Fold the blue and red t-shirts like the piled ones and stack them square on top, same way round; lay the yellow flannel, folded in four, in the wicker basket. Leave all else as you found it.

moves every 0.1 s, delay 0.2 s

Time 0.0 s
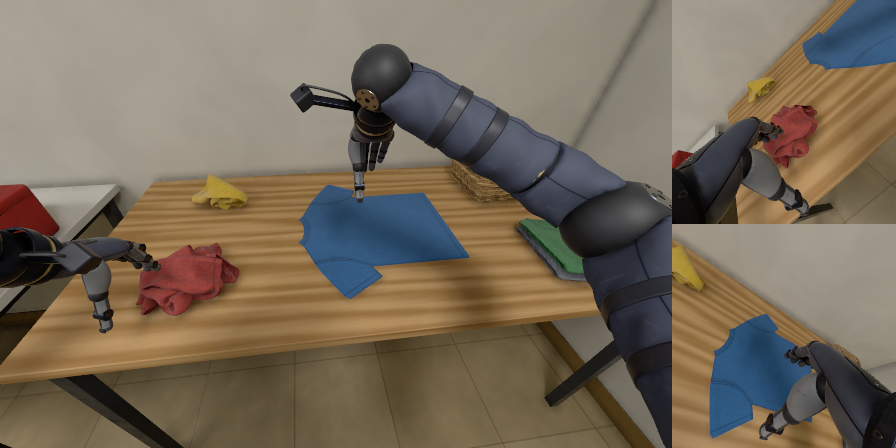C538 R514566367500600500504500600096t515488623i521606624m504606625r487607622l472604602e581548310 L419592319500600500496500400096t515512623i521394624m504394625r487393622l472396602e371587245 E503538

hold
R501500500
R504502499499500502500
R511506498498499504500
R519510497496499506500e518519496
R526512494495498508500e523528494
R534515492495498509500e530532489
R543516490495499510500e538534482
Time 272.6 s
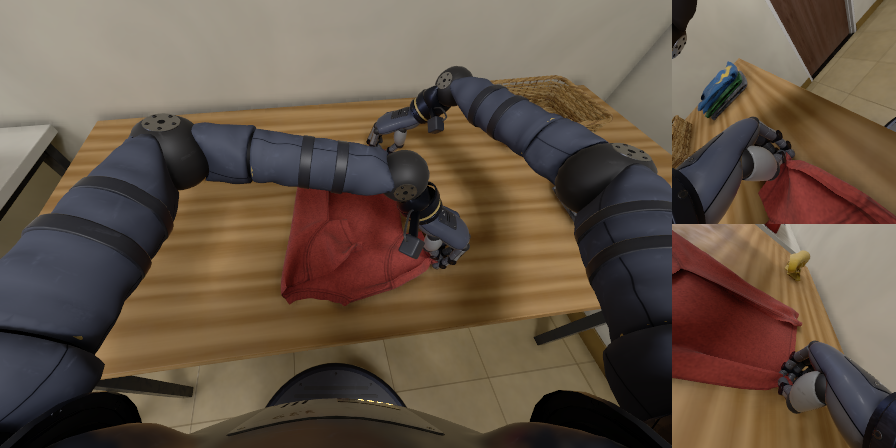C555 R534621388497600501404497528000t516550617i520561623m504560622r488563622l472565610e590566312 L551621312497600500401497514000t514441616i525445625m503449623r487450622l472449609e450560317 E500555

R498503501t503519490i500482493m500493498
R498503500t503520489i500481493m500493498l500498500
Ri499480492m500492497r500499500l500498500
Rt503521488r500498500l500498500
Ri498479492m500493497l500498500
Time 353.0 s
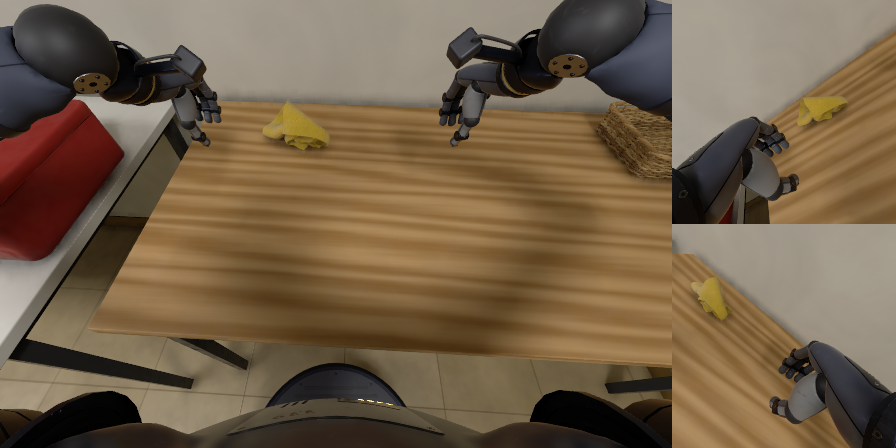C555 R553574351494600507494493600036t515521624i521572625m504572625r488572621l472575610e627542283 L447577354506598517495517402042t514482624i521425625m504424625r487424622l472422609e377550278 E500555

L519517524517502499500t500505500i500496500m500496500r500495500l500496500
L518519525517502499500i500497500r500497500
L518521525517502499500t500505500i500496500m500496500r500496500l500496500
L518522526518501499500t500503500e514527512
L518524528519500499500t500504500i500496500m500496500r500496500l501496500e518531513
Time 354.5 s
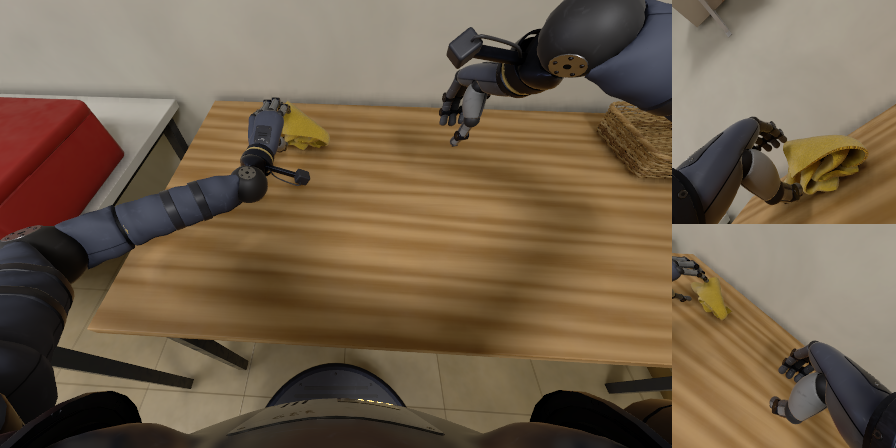C555 R553574351494600507494493600036t515521624i521572625m504572625r488572621l472575610e627542283 L471606395510557582493582444065t515493624i521413625m503413625r487413622l472410609e400588293 E500555

hold
hold
L501499502
L502498504e502496504
L503497507
L503497508
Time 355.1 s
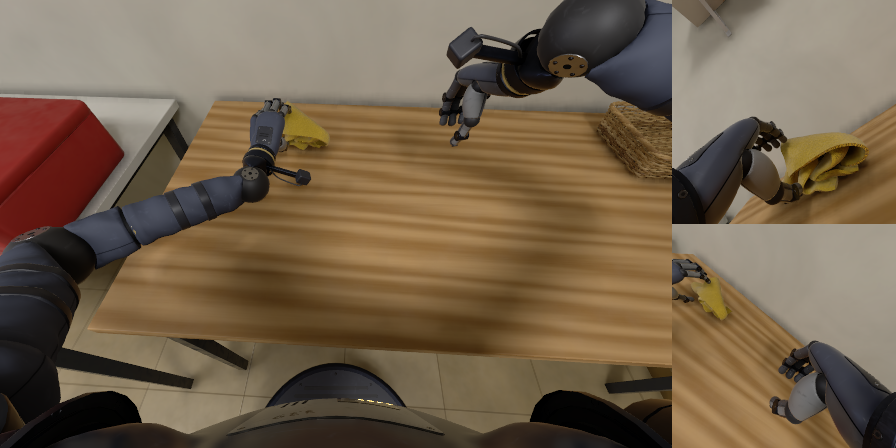C555 R553574351494600507494493600036t515521624i521572625m504572625r488572621l472575610e627542283 L471607397510556582493583444065t515493624i521413625m503413625r487413622l472410609e402588293 E500555

L503497509
L502496509
L502496509
L501497509
L501496509
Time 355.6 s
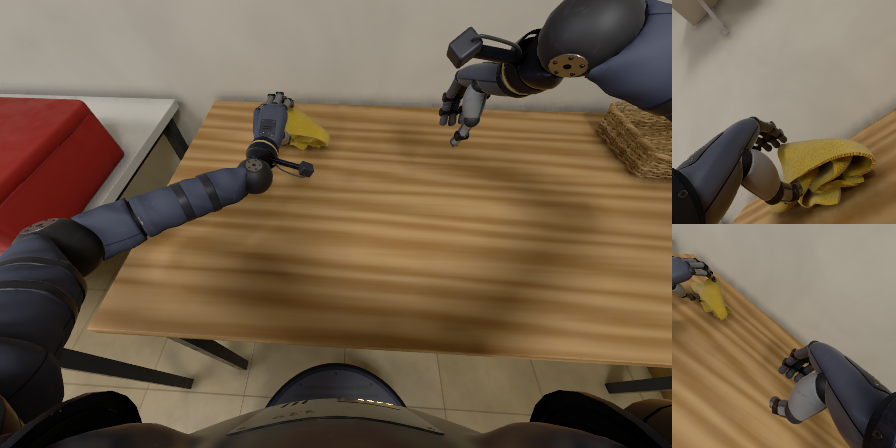C555 R553574351494600507494493600036t515521624i521572625m504572625r488572621l472575610e627542283 L472605401510556582493583444065t515493624i521413625m503413625r487413622l472410609e404587296 E500555

L501495508
L501495506
L500496504t500499500r500503500l500503500
L500499501t501492500i500504500m501502500r500506500l500506500
L500501499t500496500m501503500r500503500l500501500
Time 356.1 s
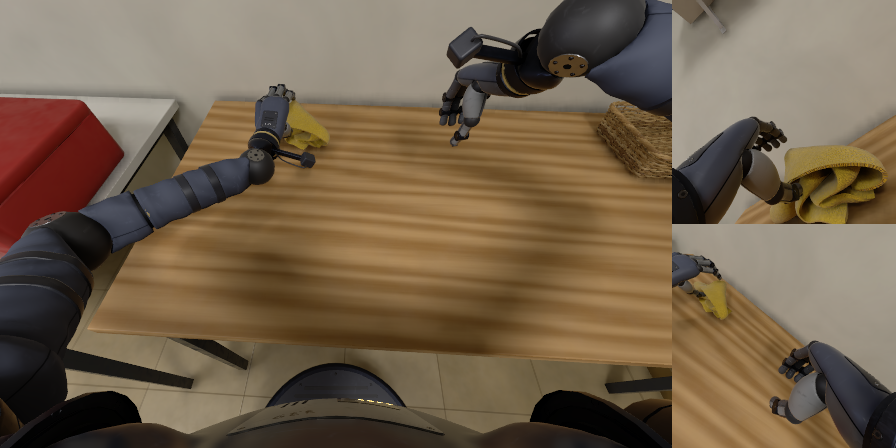C555 R553574351494600507494493600036t515521624i521572625m504572625r488572621l472575610e627542283 L473603406510556582493583444065t515493624i521413625m503413625r487413622l472410609e407586298 E500555

L500502498t500492500i500504500r500504500l500503499
L500502498t501481498i500511499m500507499r500505500l500504499
L500502498t500499500i500501500m500502500r500504500l500504500
L500502499t501490498i500507499m500505499r500506500l500505500
L499502499t499505500i500501500m500503500r500502500l500502500
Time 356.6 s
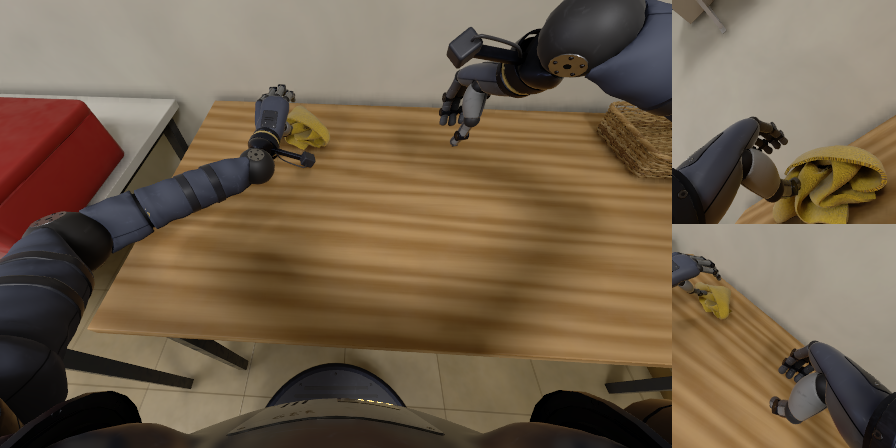C555 R553574351494600507494493600036t515521624i521572625m504572625r488572621l472575610e627542283 L473603406510556582493583444050t515483624i521420625m504417625r487419622l473418609e407586298 E500555

L500502499t500496500i500504500m500501500r500504500l500504500
L500501498t501484497i500509499m500504499r500503500l500503500
L500501498t500498501i500504501m500504501r500505500l500504500
L499502499i500502501l500504500
L499502499t499505502i500502501m500504501r500505500l500504500
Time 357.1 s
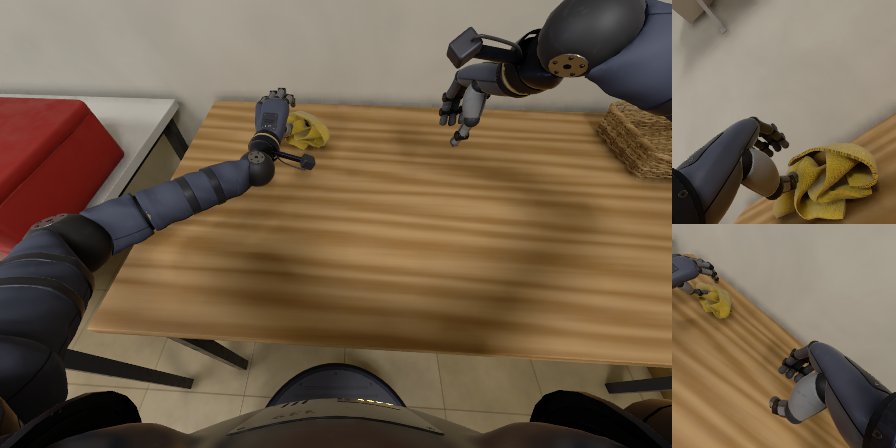C555 R553574351494600507494493600036t515521624i521572625m504572625r488572621l472575610e627542283 L473604405510556582493583444036t516475623i521427625m504422625r487425622l473423609e407587298 E500555

L500502499m500506500l500504500e500498501
L500501499t500496500i500505500m500506500r500505500l500504500
L500501499m500506500l500504500
L500502498t500493499i500505499m500502499r500506500l500506500
L500502498t501481494i499511497m500505498r500505500l500506500
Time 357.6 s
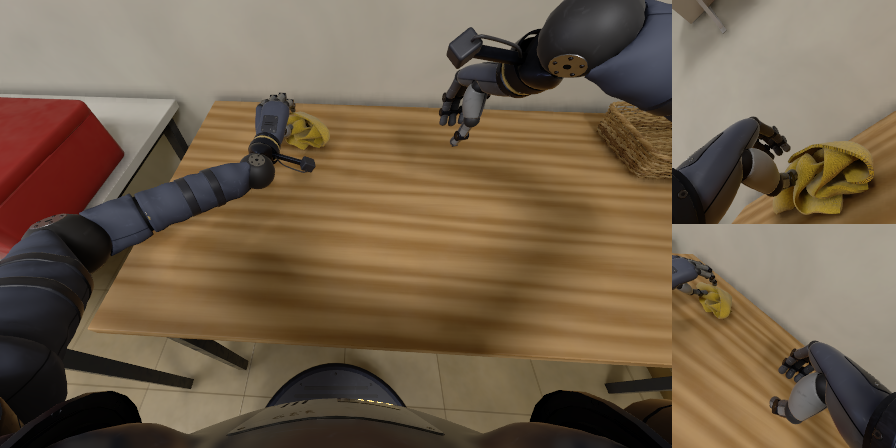C555 R553574351494600507494493600036t515521624i521572625m504572625r488572621l472575610e627542283 L473605404510556582493583444028t515474624i521432626m504430626r487432622l473429609e406587298 E500555

L499501499t500497500i500505500m500505500r500505500l500505500
L499501499t500501502i500502501m500504501
L500502499t499505503i501501501m500503501r500504500l500504500
L500502499t500499501i500503500m500505500
L500501499t500494498i500504499m500503499r500505500l500506500
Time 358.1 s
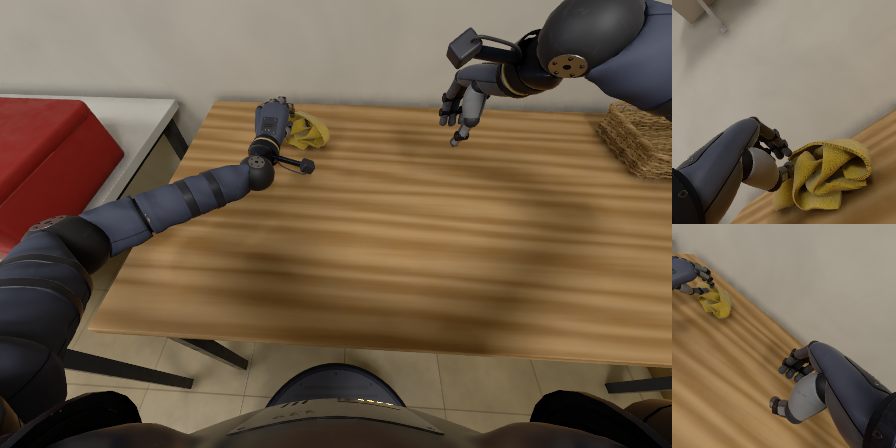C555 R553574351494600507494493600036t515521624i521572625m504572625r488572621l472575610e627542283 L472606404510556582493583444012t515465623i521440625m504437625r487439622l472437609e406587297 E500555

Lt502482494i499509497m500505498r500505500l500505500
Lt500496499i500501500m500501500r500503500l500503500
Lt501491497i500504499m500503499r500502500l500502500
Lt499503502i500502501m500503501r500506500l500506500
L500499500
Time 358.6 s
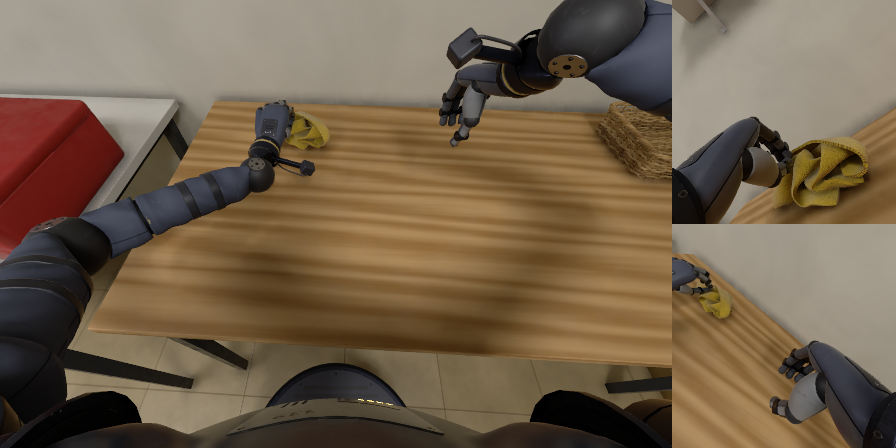C555 R553574351494600507494493600036t515521624i521572625m504572625r488572621l472575610e627542283 L472607403510556582493583444000t516456622i521446624m504443624r487446622l472444609e406588297 E500555

Lt500502502i500504500m500503501r500502500l501502500
Lt500498501m500504500
Lt501492497i500505498m500502499
Lt503477490i499513495m500506497
Lt504472486i498517493m500507496
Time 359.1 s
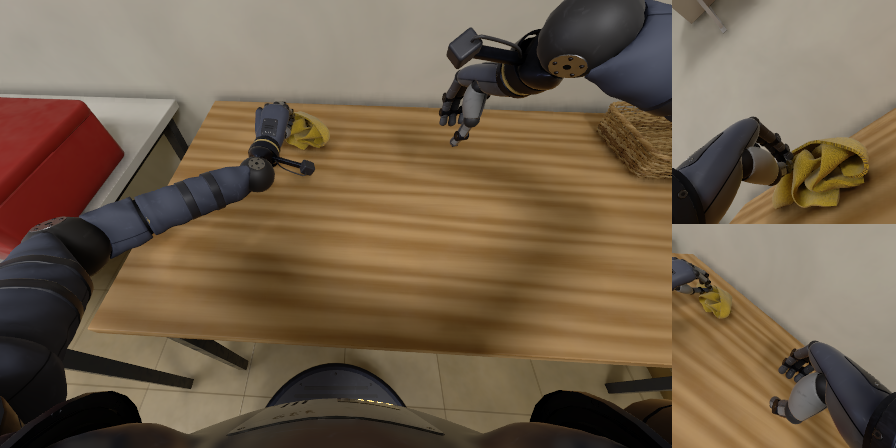C555 R553574351494600507494493600036t515521624i521572625m504572625r488572621l472575610e627542283 L472607403510556582493583444000t515459624i521448625m504447625r487450622l473448610e406588297 E500555

Lt503483493i498512496m500505498
Lt501494497i498507497m500502499
Lt501503501i498501500m500500501
Lt501502500
L499498499t501503500i500500499m500498500r500498500l500498500
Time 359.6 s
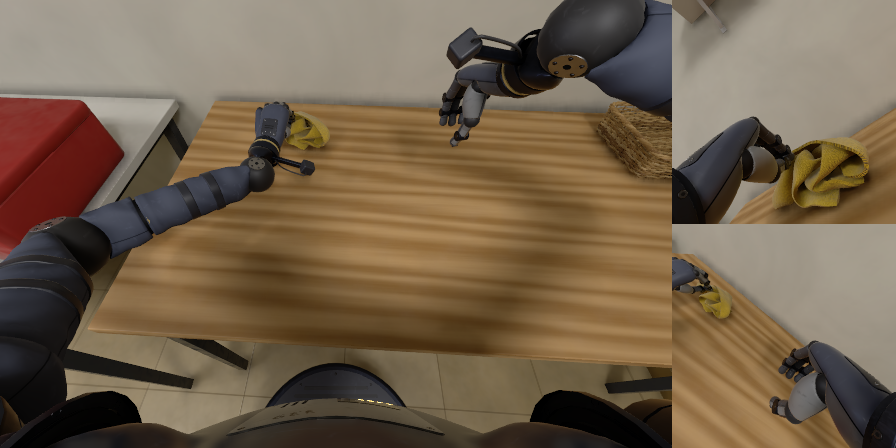C555 R553574351494600507494493600036t515521624i521572625m504572625r488572621l472575610e627542283 L472607403510556582493583444000t514454622i521449626m504449625r487449622l473447610e406588297 E500555

L498496499500502500500t501505500i501494501m500497500r500496500l500496500
L496494499501503500500t501514501i501487500m500487501r500486500l500490500
L496493499501504499500t501506501i500492500m500496500r500495500l500495500
L497494499500504499500t500511501i499489500m500490500r500491499l500491500
L497495500500504500500t500503500i499496499m500498499r500498500l500495500
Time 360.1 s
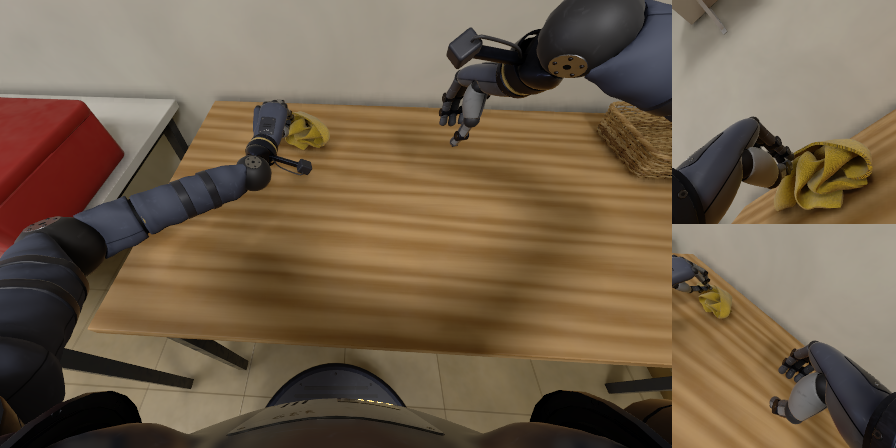C555 R553574351494600507494493600036t515521624i521572625m504572625r488572621l472575610e627542283 L472605403512556582492583445003t514462623i522445627m504444625r487444622l473443610e404587296 E500555

L497496500500504500500t500511500i500489500m500489500r500490500l500490500
L498497501500504500500t501502500i500497499m500498500r500497500l500496499
L498497501500504500500t501509500i500491499m500491500r500490500l500491500
L498497501500504500500t501503500i499498499m500497500r500496500l500496500
L499497502500504500500t500508500i500492500m500491500r500491500l500491500
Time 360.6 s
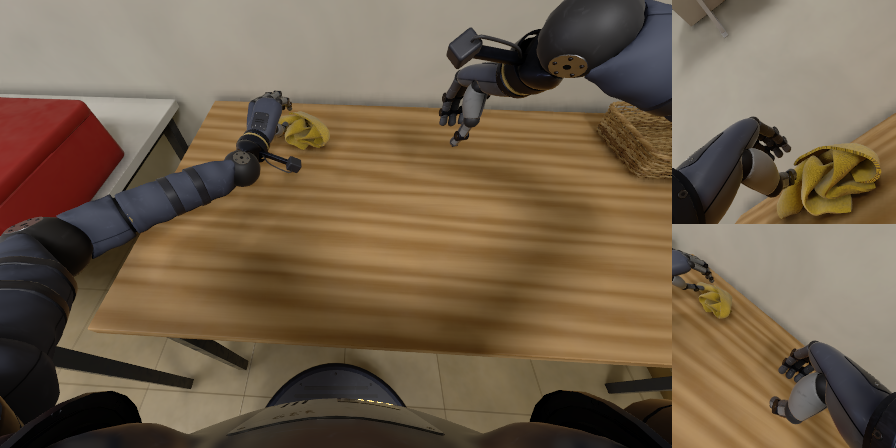C555 R553574351494600507494493600036t515521624i521572625m504572625r488572621l472575610e627542283 L471603403518555581488583446027t514474624i522432626m504432625r487433622l473431610e401585295 E500555

L499498502500504500500t500503500i500496500m500496500r500497500l500496500
L499498503500504500500t500506500i500493500m500494500r500494500l500493500
L499498503500504500500i500497500m500497500r500497500l500497500
L500498503500504500500t500505500i500496500m500496500r500496500l500496500
L500499504500504500500
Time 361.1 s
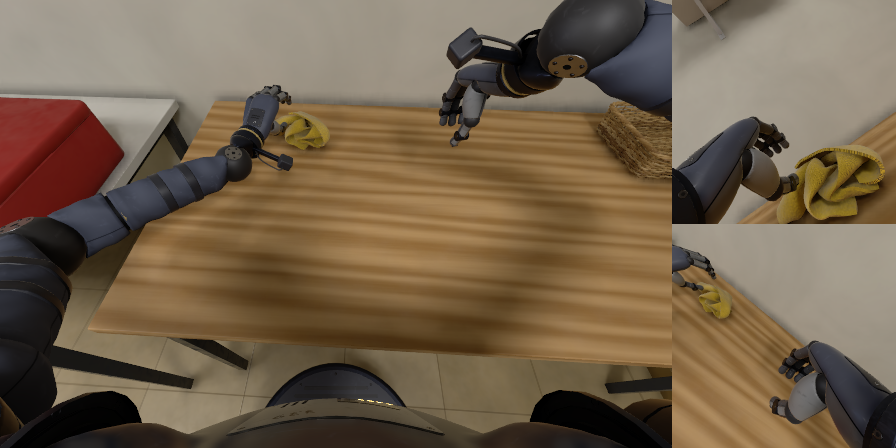C555 R553574351494600507494493600036t515521624i521572625m504572625r488572621l472575610e627542283 L470601404524555580484583447042t515481624i521424625m504424625r487424622l473422610e400584295 E500555

L501500503500504500500
L500500502
L500500501500501500500e500497502
hold
hold
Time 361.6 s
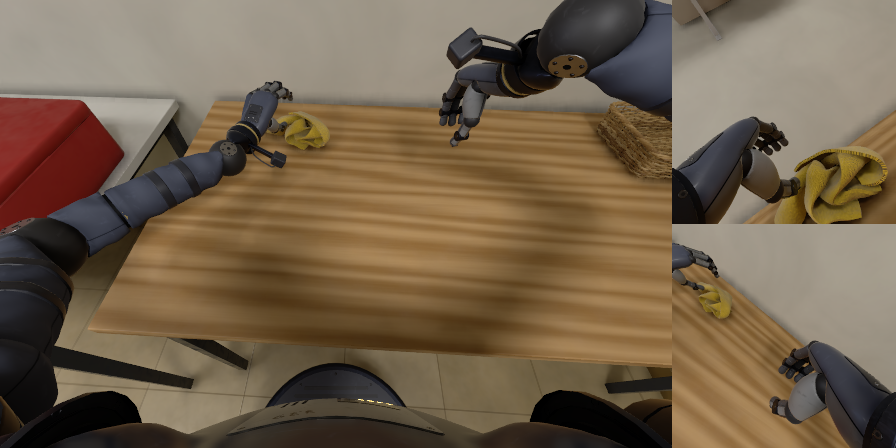C555 R553574351494600507494493600036t515521624i521572625m504572625r488572621l472575610e627542283 L470601406529555578480583448051t515486624i521421625m504420625r487420622l472418610e400585295 E500555

hold
L502499502497501501500
L503499504494502502500
L505499506492503504500
L506500506490504505500t500499500i500501500m500501500l500501500
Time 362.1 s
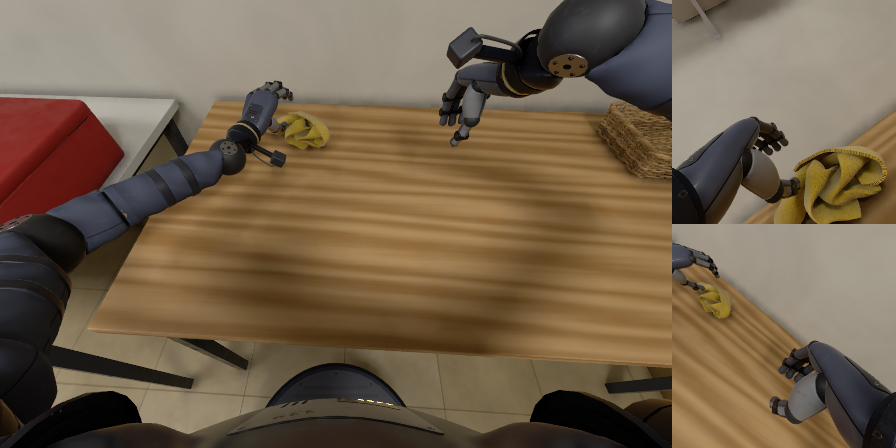C555 R553574351494600507494493600036t515521624i521572625m504572625r488572621l472575610e627542283 L471601406530557577480582447051t515486624i521421625m504420625r487420622l472418610e400583296 E500555

L506500506489504505500
L504500506488504505500i500500501r500501500
L504500506488504506500i500501500
L504500506489503506500t500499500
L504501505489503506500
